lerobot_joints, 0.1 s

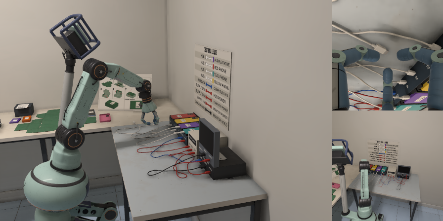R joints -28 8 101 -16 50 41, 460 203 61, 21 -1 -98, 98 -7 21, 32, tips 0 -23 132, 22 13 133, -21 13 133. Torso joints 74. Base. Camera 125 -1567 710, 22 93 -30, 97 -24 -2
{"j1.pos": -28.4, "j2.pos": 8.3, "j3.pos": 101.0, "j4.pos": -15.9, "j5.pos": 49.5, "j6.pos": 40.6, "grip.pos": 23, "thumb_x.pos": 0.0, "thumb_y.pos": -22.8, "thumb_z.pos": 131.9, "index_x.pos": 21.7, "index_y.pos": 12.6, "index_z.pos": 133.1, "middle_x.pos": -21.2, "middle_y.pos": 12.7, "middle_z.pos": 132.5, "t1.pos": 73.6, "forward.pos": 0.0, "left.pos": 0.0, "turn_left.pos": 0.0}

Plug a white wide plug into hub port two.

{"j1.pos": -26.4, "j2.pos": 5.1, "j3.pos": 105.9, "j4.pos": -17.7, "j5.pos": 46.7, "j6.pos": 43.0, "grip.pos": 23, "thumb_x.pos": 0.0, "thumb_y.pos": -23.4, "thumb_z.pos": 132.1, "index_x.pos": 21.3, "index_y.pos": 12.6, "index_z.pos": 133.1, "middle_x.pos": -20.7, "middle_y.pos": 12.4, "middle_z.pos": 132.9, "t1.pos": 73.6, "forward.pos": 0.0, "left.pos": -0.1, "turn_left.pos": 0.0}
